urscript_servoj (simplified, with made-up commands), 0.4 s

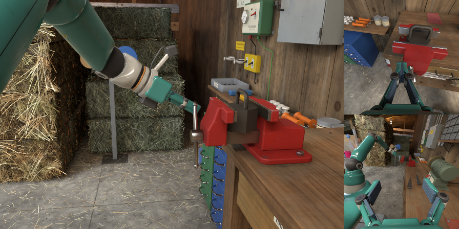R joints 12 19 103 62 89 48, 444 -108 1146, -4 100 -7, 99 5 13, 96. L joints 74 27 77 69 53 69, 385 736 986, 86 13 -50, 15 -99 0, 0. Torso joints 505. Camera 240 64 1167, 13 95 -28, 99 -13 1
right: servoj([0.2165, 0.3367, 1.8037, 1.0790, 1.5529, 0.8389])
right: rq_move(0)
left: servoj([1.2981, 0.4673, 1.3442, 1.1960, 0.9300, 1.2073])
left: rq_move(255)
set_torso([0.505])

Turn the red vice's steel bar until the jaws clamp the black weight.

right: servoj([0.2183, 0.3372, 1.8039, 1.0784, 1.5541, 0.8378])
left: servoj([1.2489, 0.2959, 1.6449, 1.2997, 0.8457, 1.0669])
